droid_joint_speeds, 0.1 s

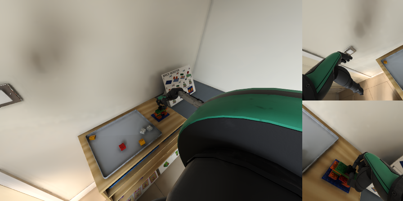R joints 2 55 4 72 66 -47 -19, 457 -576 85, 0 -2 -100, 100 -6 0, 8, tips 17 31 107, 18 62 108, 7 45 63, -10 43 56, -22 41 51. L joints 87 22 -47 98 51 -115 52, 494 72 521, 1 1 -100, -100 0 -1, 96, tips 15 12 123, 21 -106 124, 4 -106 125, -13 -107 122, -28 -104 102. Torso joints 373. Base. Head -45 37. Camera 71 -62 645, 55 -57 -61, -71 -70 2

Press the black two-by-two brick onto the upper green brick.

[-0.05, 0.03, 0.04, 0.03, 0.02, -0.01, 0.00, 0.91, 0.000, -0.020, 0.000, 0.000, 0.020, 0.000, 0.000, 0.000, 0.000, 0.000, 0.000, 0.000, 0.000, 0.000, 0.000, 0.00, 0.00, 0.00, 0.01, 0.00, 0.00, 0.00, 0.00, 0.000, 0.000, 0.000, 0.000, 0.000, 0.000, 0.000, 0.000, 0.000, 0.000, 0.000, 0.000, 0.000, 0.000, 0.000, 0.000, 0.000, 0.000, 0.00, 0.00, 0.00]
